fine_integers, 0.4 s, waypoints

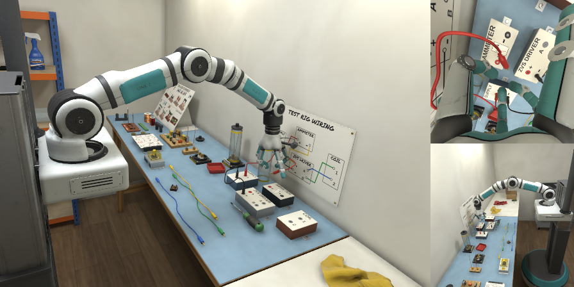R 777 37 139, 5 -7 -100, -84 54 -8, 27, tips 0 -25 133, 113 -37 129, 12 16 133, -12 16 132, -115 -38 127. Base. Camera 2 -815 665, 47 80 -36, 87 -48 7
77684,3734,13928,-14910,27561,-1378,2740,0,-2508,13250,11251,-3654,12931,1185,1605,13259,-1201,1607,13228,-11511,-3776,12676,0,0,0

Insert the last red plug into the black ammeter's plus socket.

73293,2921,19439,-14944,27597,-1369,5745,0,-3798,13995,11187,-3655,12963,2248,3117,14031,-2262,3119,14000,-11348,-3672,12838,0,0,0
